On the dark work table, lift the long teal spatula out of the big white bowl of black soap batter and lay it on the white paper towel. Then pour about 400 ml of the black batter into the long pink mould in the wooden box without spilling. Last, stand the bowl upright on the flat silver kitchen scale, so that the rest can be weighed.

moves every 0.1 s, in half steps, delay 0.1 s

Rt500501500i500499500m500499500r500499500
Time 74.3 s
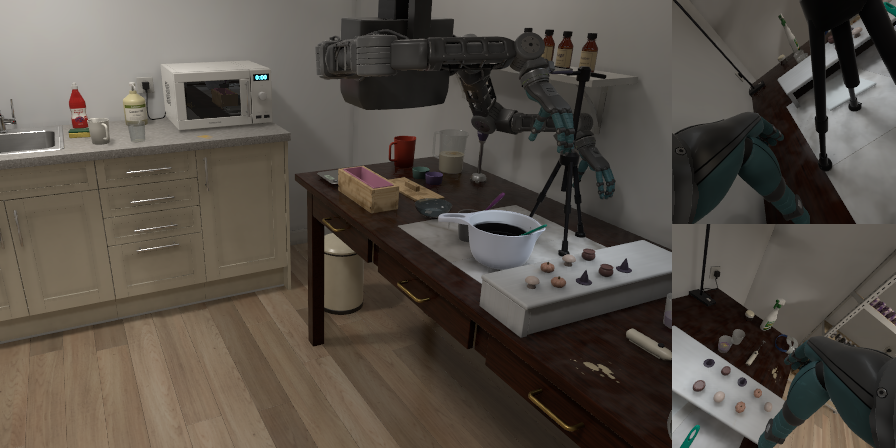C522 R627581579500600500542499409096t515488623i521606624m504606625r487607622e525536608 L707646686500600499459501591096t515512623i521394624m504394625r487393622e644607780

Rt500512501i500488501m500488500r500488500 L494500506497500499500
Rt500511501i500486501 L486498516496502498500
Rt500514501i500487501m500488500r500489500 L466498532491504496500
Rt500506500i500495500m500495500 L448494548484506493500
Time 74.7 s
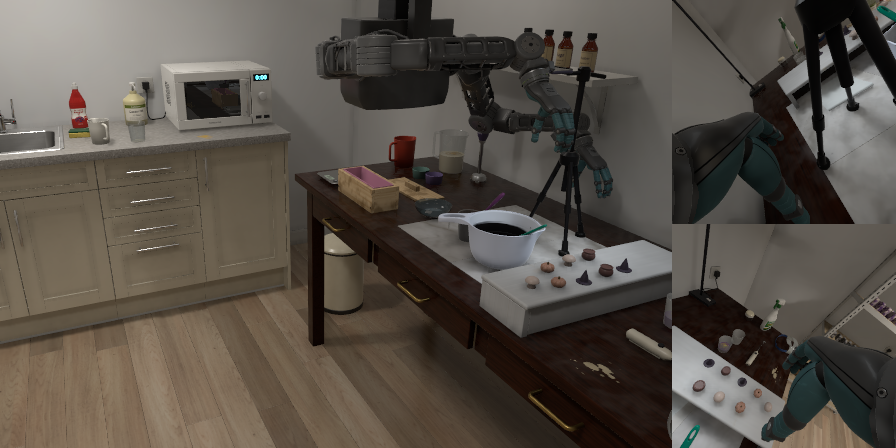C522 R627581579501600500541500409081t515499624i521593625m504595625r487596622e525536608 L705646688501600497459503591096t515512623i521394624m504394625r487393622e642607782

Rt500505500i500497500m500495500r500495500 L435494558479506492500
Rt500504500m500499500r500496500 L430492559477506489500
Rt500516500i500492500m500495500 L429488545474506488500
Rt500506500i500497500m500498500 L429484529474508488500
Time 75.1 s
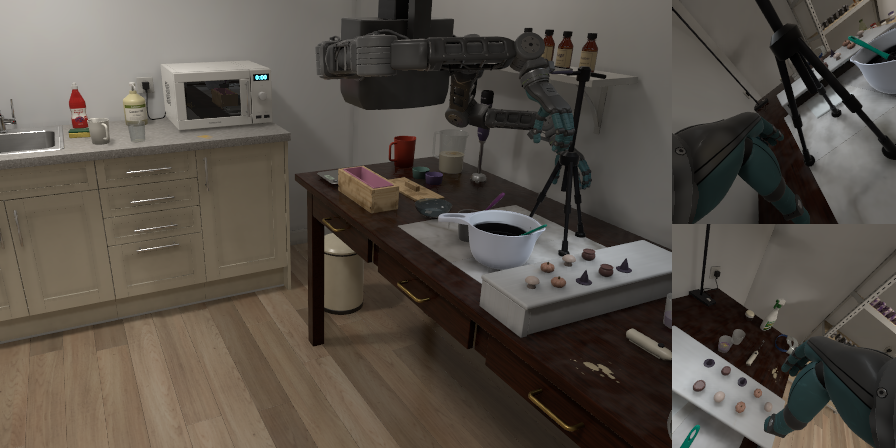C522 R627581579501600500542500409069t515506624i521588626m504590625r488590622e525536608 L692644699508598482464520591096t515512623i521394624m504394625r487393622e621604793

Rt500497500i500501500 L433480513472510489500
L434478503471510487500
L433478498471508487500e411478500
L431478495471508487500e407484489
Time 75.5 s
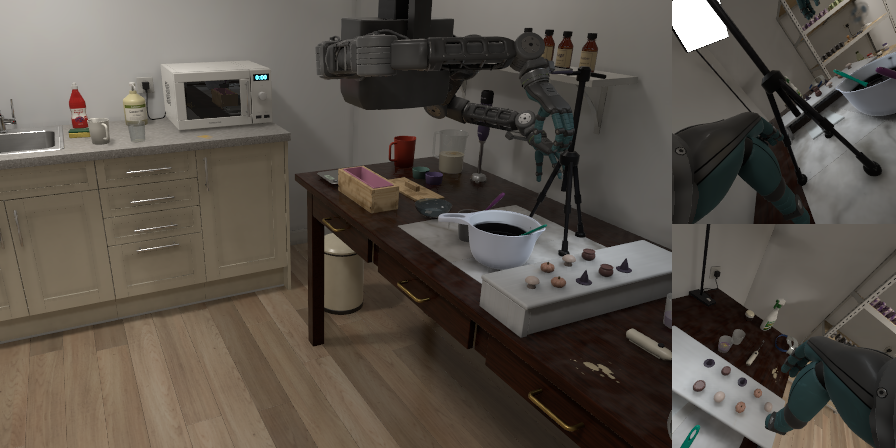C522 R627581579501600500542500409066t515507625i521588626m504588625r488589622e525536608 L678640701515591462473541587096t515512623i521394624m504394625r487393622e601597799

L434478496471510487500e417480487
L438480498472510489500e433474494
L450484498478508490500e451476497
L466488498484504493500e467484496
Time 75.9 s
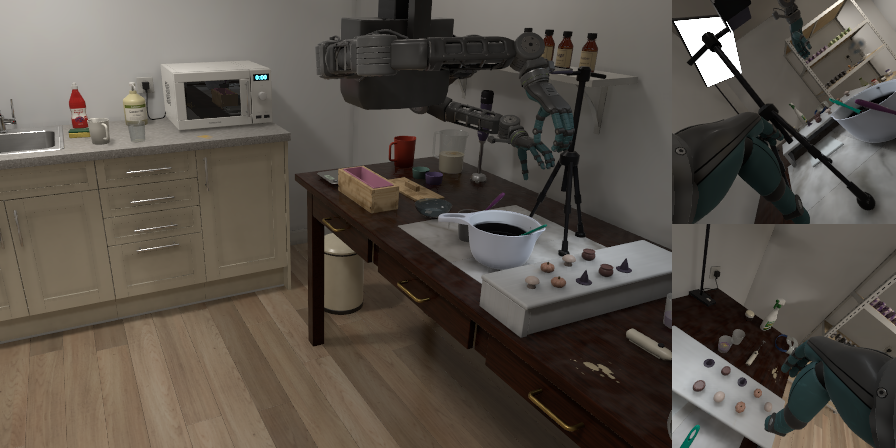C522 R627581579500600500541500409067t515506625i521588626m504588625r488589622e525535608 L665635700520580444482560578096t515512623i521394624m504394625r487393622e584592797

L482492497491502496500e484492496
L495498499496502498500
hold
hold
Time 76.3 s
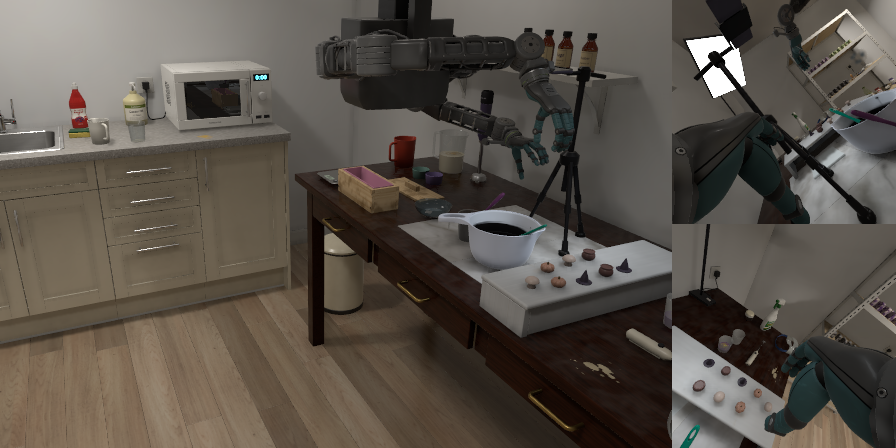C522 R627581579500600500541499409067t515506625i521588626m504588625r488589622e525536608 L662634699521576439485564575096t515512623i521394624m504394625r487393622e579590797

hold
hold
R498504501503502498500
R494512501508506498500
R488520503513510494500e485504495
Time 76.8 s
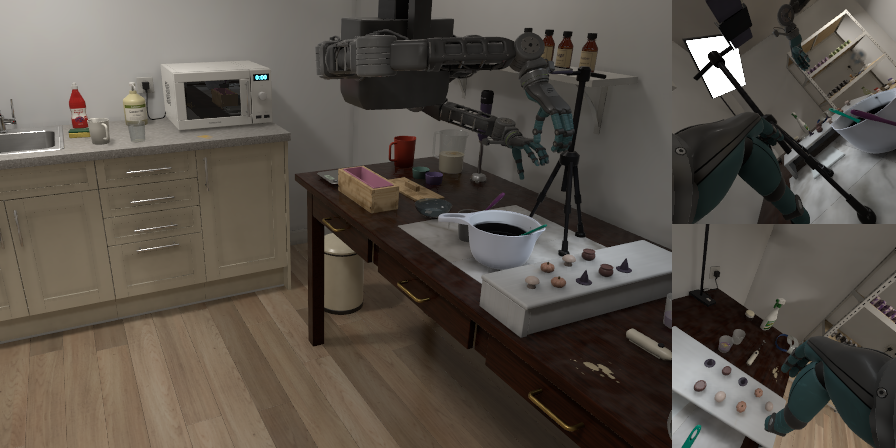C522 R627581579501600501541501409067t515506625i521588626m504588625r488589622e525536608 L662634699521576439485564575096t515512623i521394624m504394625r487393622e579590797

R482526504521514492500e481506493
R477532505527520491500e471510492
R474540507530524488500e470516490
R469542510537528487500e465518489
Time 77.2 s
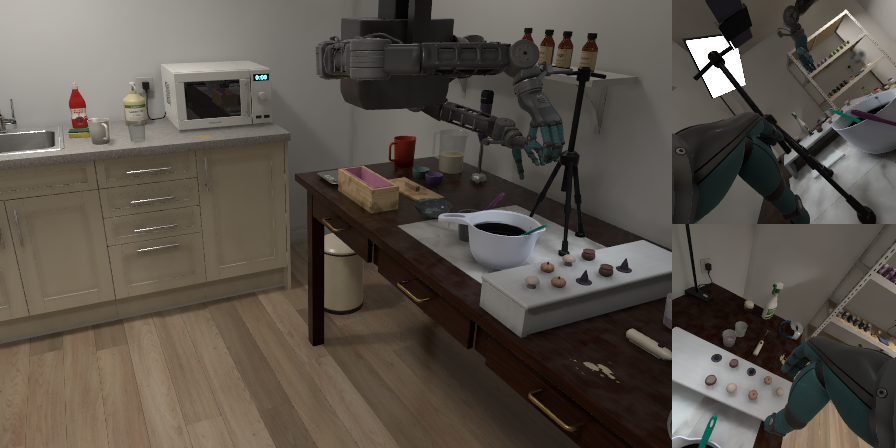C522 R623587581508598516530513406067t515506625i521588626m504588625r488589622e521537607 L662634699521576439485564575096t515512623i521394624m504394625r487393622e579590797

R463546513541534487500e456516489
R458548516547540485500e453518489
R456550520553548487500e447526490
R451550523558554488500e445528491
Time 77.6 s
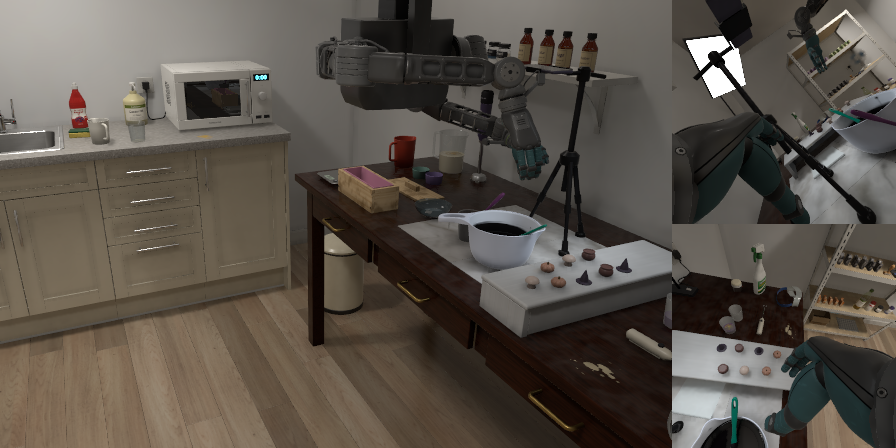C522 R616597585526587541508540409067t515506625i521588626m504588625r488589622e513541604 L662634699521576439485564575096t515512623i521394624m504394625r487393622e579591797

R449548524562558490500e439524495
R445546524566564493500e434524496
R440544525570570495500e427530500
R438540526574574499500e425532504
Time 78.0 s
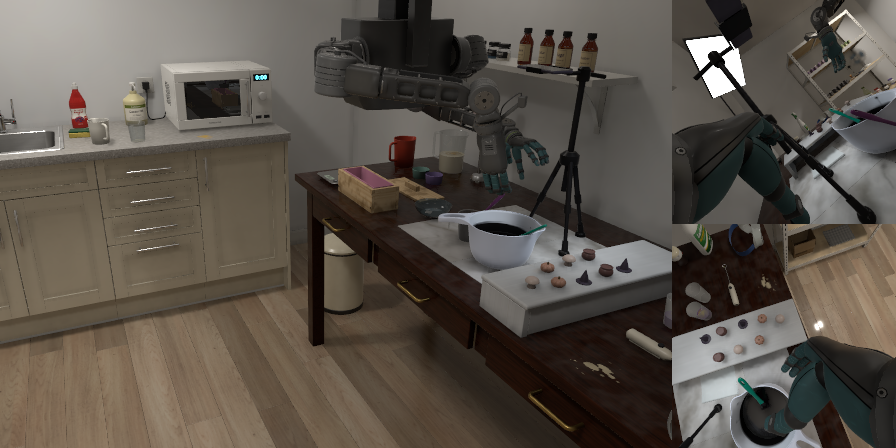C522 R606605590555561557478577440067t515506625i521588626m504588625r488589622e500546603 L662634699521576439485564575096t515512623i521394624m504394625r487393622e579591797

R436536525579578503500e421526508
R432532523585582509500e423526512
R431526521590584513500e415524519
R428524520595586517500e412524525
